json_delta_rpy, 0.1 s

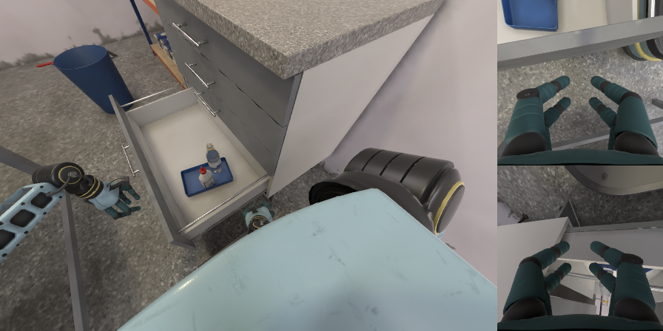R 236 -174 360, 44 -35 -83, 29 93 -24, 28, tips 19 -22 131, 19 22 131, -19 22 131, -19 -22 131. L 499 194 411, -14 -18 -97, -98 19 10, 28, tips 19 22 131, 19 -22 131, -19 -22 131, -19 22 131. Camera 107 -38 991, 43 -30 -85, -57 -82 0

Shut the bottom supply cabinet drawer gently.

{"right": {"position": {"x": -0.9, "y": 0.0, "z": 0.8}, "rotation": {"roll": -0.3, "pitch": -0.5, "yaw": 0.0}}, "left": {"position": {"x": 0.2, "y": -1.3, "z": -1.3}}}
